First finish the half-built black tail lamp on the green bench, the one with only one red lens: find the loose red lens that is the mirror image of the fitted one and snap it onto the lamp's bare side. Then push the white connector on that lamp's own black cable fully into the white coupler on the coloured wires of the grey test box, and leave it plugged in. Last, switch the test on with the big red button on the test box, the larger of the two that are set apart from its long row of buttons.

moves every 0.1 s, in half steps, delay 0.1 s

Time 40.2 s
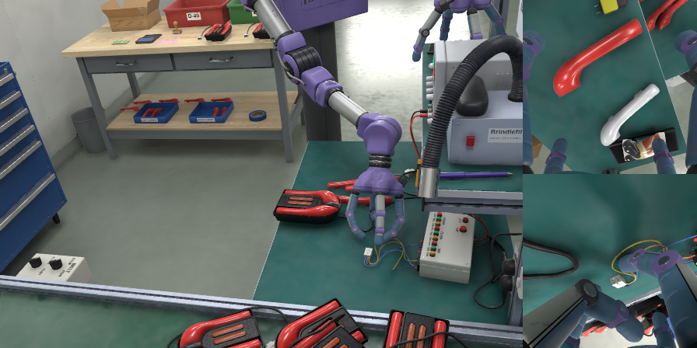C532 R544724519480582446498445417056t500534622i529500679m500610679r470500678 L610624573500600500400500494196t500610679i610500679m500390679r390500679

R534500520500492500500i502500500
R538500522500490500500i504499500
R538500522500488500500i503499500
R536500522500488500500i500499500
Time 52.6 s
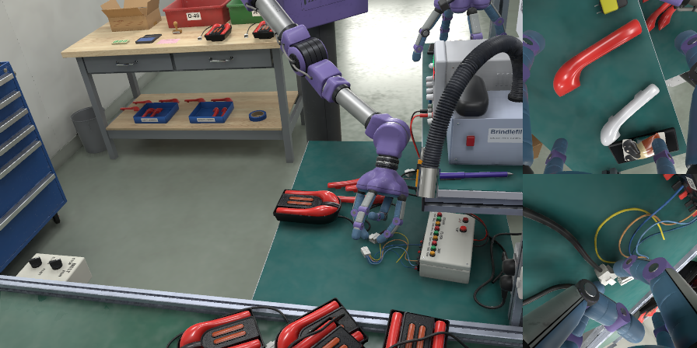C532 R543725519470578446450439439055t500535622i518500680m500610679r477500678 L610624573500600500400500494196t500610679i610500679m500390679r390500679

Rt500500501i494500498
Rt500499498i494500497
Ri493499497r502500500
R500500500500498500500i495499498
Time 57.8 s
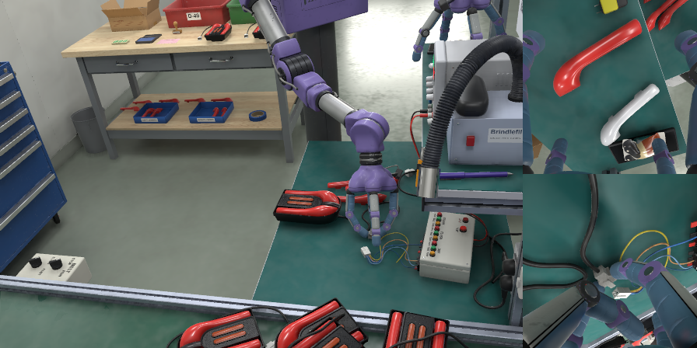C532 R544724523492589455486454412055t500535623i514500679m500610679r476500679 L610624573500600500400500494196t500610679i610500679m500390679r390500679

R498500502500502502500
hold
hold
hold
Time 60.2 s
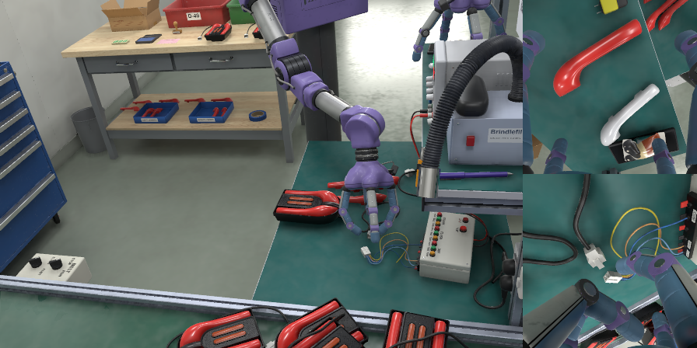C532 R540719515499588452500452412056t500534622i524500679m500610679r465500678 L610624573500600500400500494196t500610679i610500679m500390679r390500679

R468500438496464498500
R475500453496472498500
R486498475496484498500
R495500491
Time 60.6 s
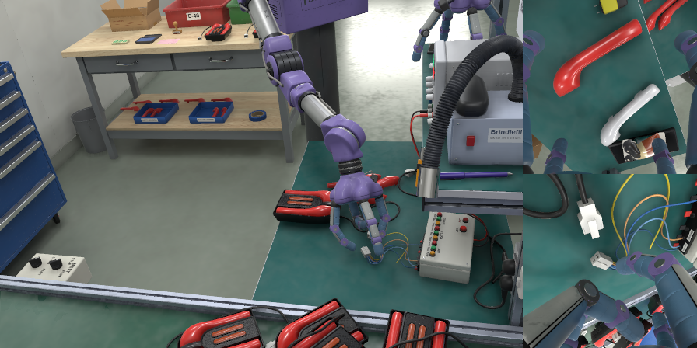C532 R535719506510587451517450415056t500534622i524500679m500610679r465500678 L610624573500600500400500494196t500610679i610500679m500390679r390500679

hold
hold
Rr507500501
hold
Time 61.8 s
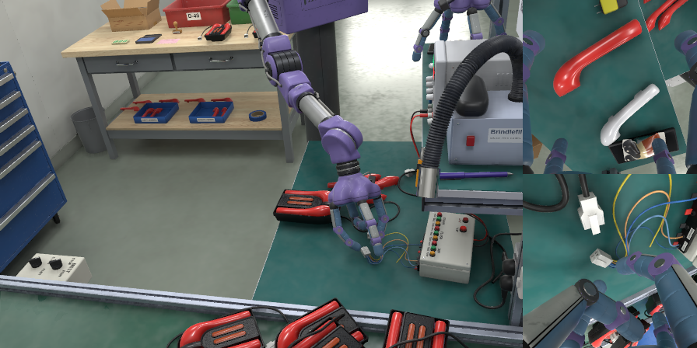C532 R535719506510586451517450415056t500534622i524500679m500610679r480500679 L610624573500600500400500494196t500610679i610500679m500390679r390500679

R500526498t500500499
R500530498t500500499
R500524500
hold
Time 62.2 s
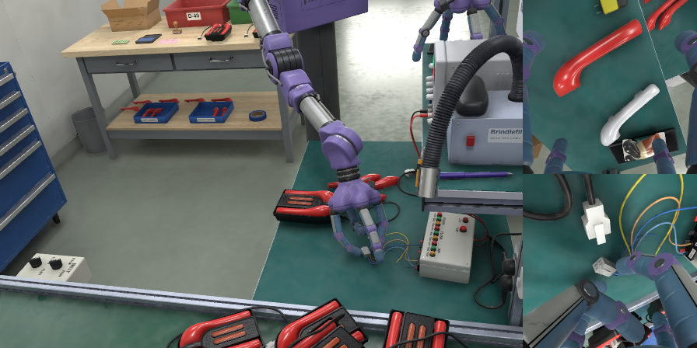C532 R535724505511587451518450415056t500534621i524500679m500610679r480500679 L610624573500600500400500494196t500610679i610500679m500390679r390500679

R500504500t500500501
Rt500500502
hold
Rt500500499i496500500r504500500
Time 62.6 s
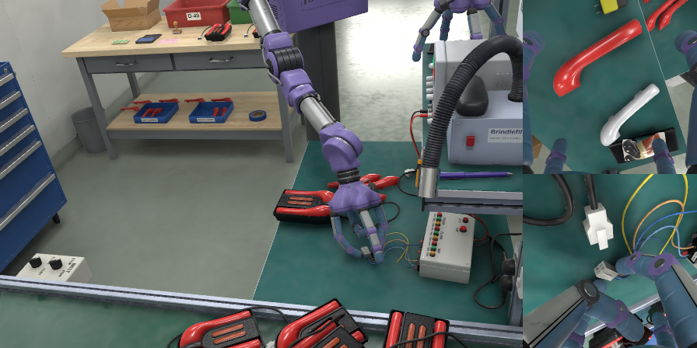C532 R535725505511586451518450415056t500534623i524500679m500610679r480500679 L610624573500600500400500494196t500610679i610500679m500390679r390500679

hold
Ri496500500r504500500
Ri496500500r504500499
Rt500500501i496500500r505500499
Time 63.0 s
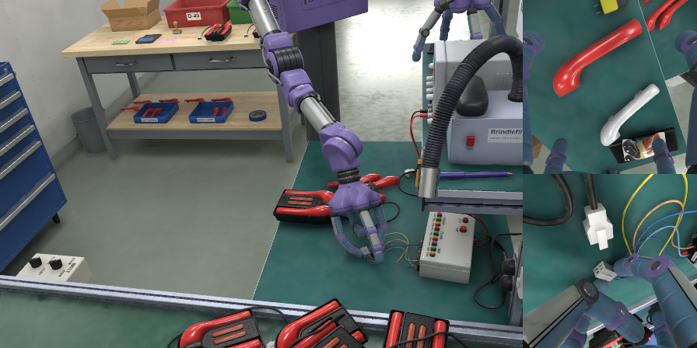C532 R535725505511586451518450415056t500534622i520500679m500610679r484500679 L610624573500600500400500494196t500610679i610500679m500390679r390500679

Rt500500502r505500498
Rt500500501i496500500r505500499
Rt500500499r506500498
hold
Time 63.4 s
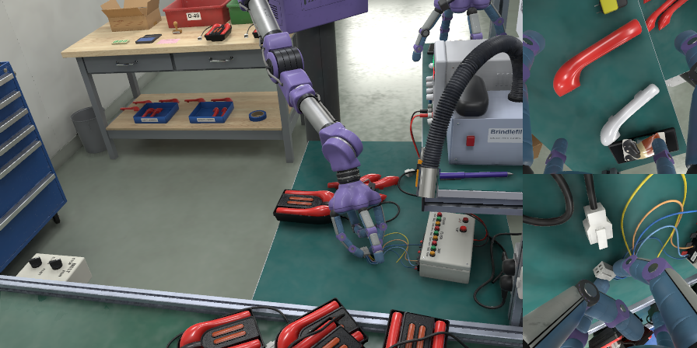C532 R535724505511586451518450415056t500534623i519500681m500610679r486500680 L610624573500600500400500494196t500610679i610500679m500390679r390500679

hold
R502498502500504502500i496500500
R503494506498510502500t500500501
R509496515492520499500t500500502
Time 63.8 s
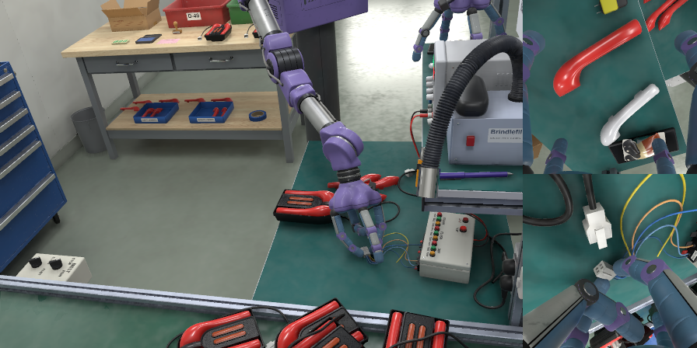C532 R535724506509586450515449415056t500534622i520500682m500610679r487500679 L610624573500600500400500494196t500610679i610500679m500390679r390500679

R510500521490530499500
R514502525488534501500
R514500523488534501500
R514502525488534501500
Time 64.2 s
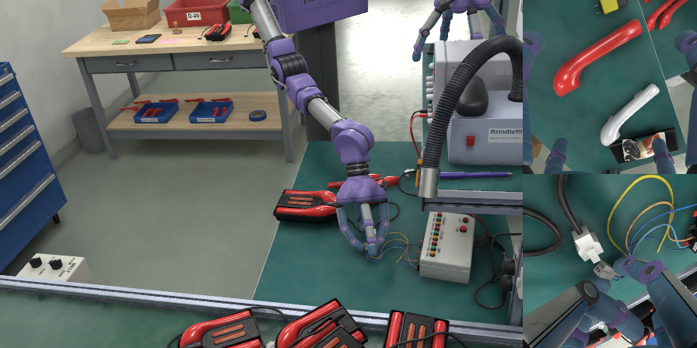C532 R537724510497582443496443418056t500534624i520500683m500610679r487500679 L610624573500600500400500494196t500610679i610500679m500390679r390500679

R510500521490532501500
R509500513492520501500
hold
R500502502500500500500
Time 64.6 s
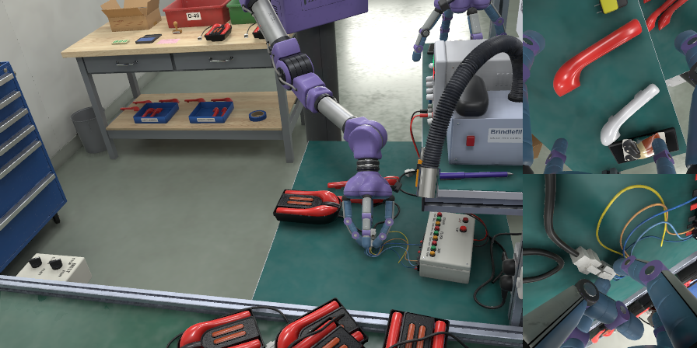C532 R539724513487579440484438423056t500534624i520500683m500610679r487501679 L610624573500600500400500494196t500610679i610500679m500390679r390500679

R500500500
hold
R500502500498500500500
R498502504493494493500
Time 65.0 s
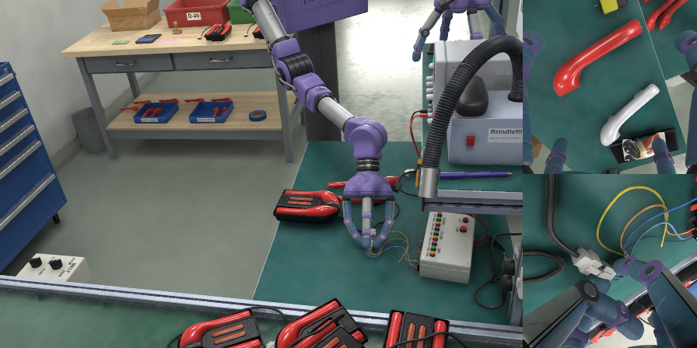C532 R539724513488579439484438423056t500534624i520500683m500610679r487501679 L610624573500600500400500494196t500610679i610500679m500390679r390500679

R497502510485490484500
R495504512480488482500
R497504512480488482500
R497502510483490486500
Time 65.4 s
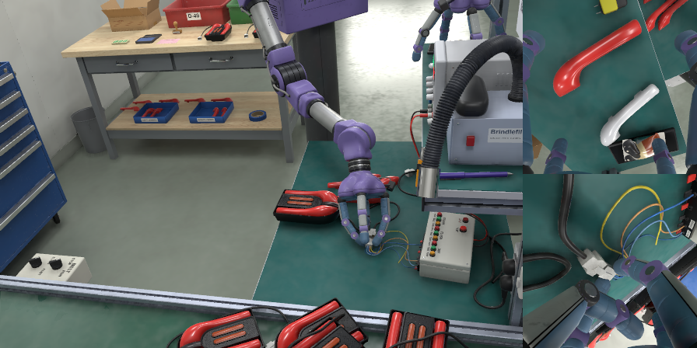C532 R538724515501571430482431430056t500534624i520500683m500610679r487501679 L610624573500600500400500494196t500610679i610500679m500390679r390500679

R499500510489492491500
R503500508
R503502508
hold
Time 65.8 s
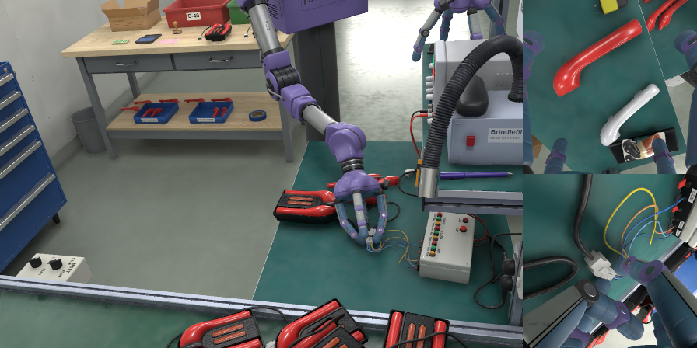C532 R539724517506568427482428433056t500534624i520500683m500610679r487501679 L610624573500600500400500494196t500610679i610500679m500390679r390500679

hold
hold
hold
R502500504
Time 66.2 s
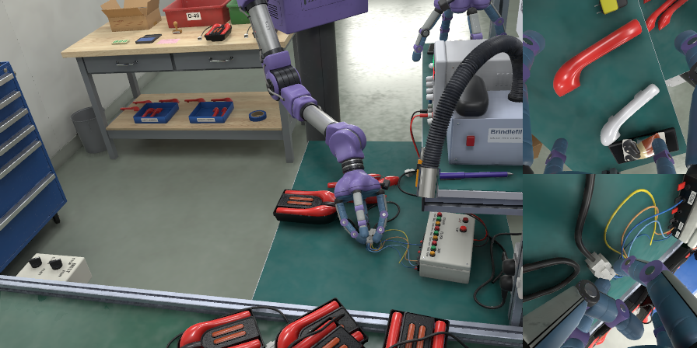C532 R539724517506568427482428433056t500534624i520500683m500610679r487500679 L610624573500600500400500494196t500610679i610500679m500390679r390500679

R503498506498500500500
R503498508496500502500
R503500506
R506498503
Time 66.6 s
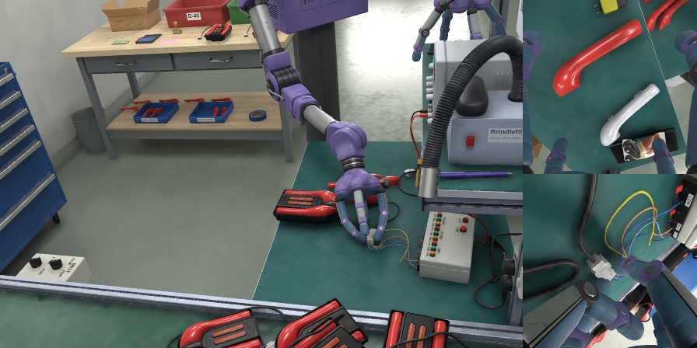C532 R540724518506566425482427434056t500534624i520500683m500610679r487501679 L610624573500600500400500494196t500610679i610500679m500390679r390500679

R506494499
R506494501502504498500
R506498503506510497500
R504500502513514495500
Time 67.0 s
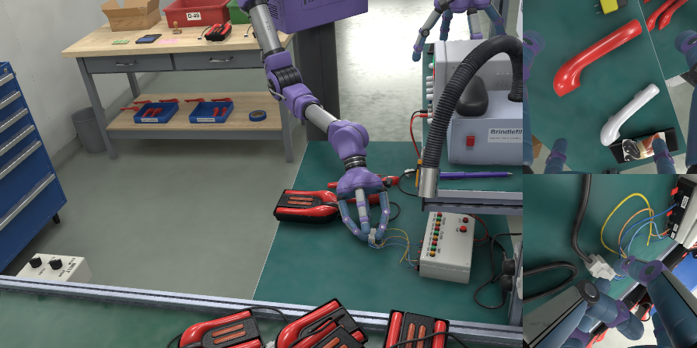C532 R541723518504568426479429433056t500534624i520500683m500610679r487500679 L610624573500600500400500494196t500610679i610500679m500390679r390500679

R502500502515516495500
R502500500517518494500
R502502502517518494500
R500500502517516494500
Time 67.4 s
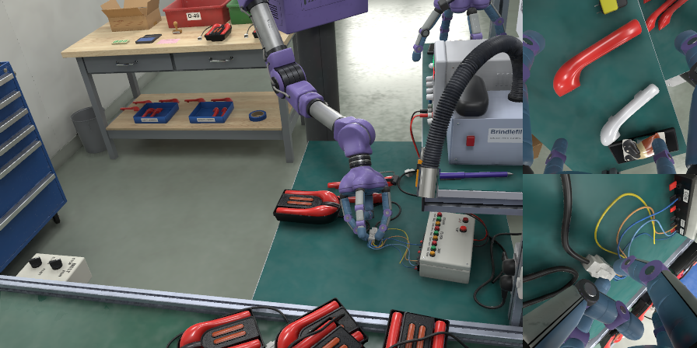C532 R541723519499575434467438429056t500534624i520500683m500610679r487500679 L610624573500600500400500494196t500610679i610500679m500390679r390500679

R500502504517514494500
R498500502510510497500
hold
hold
